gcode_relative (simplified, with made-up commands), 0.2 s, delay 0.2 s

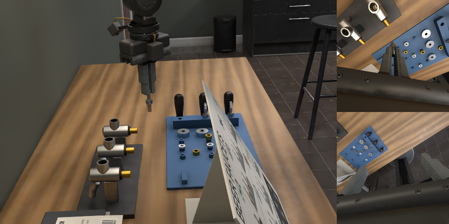R 457 20 511, 0 0 -100, 0 -100 0, 110. L 483 399 185, 0 0 -100, -44 -90 0, 6. Camera 67 1291 552, 35 -85 -40, -93 -36 -5

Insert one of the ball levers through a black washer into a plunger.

T2 G91 G1 X2.3 Y47.4 Z2.7 A0.0 B0.0 C0.0 S0.0
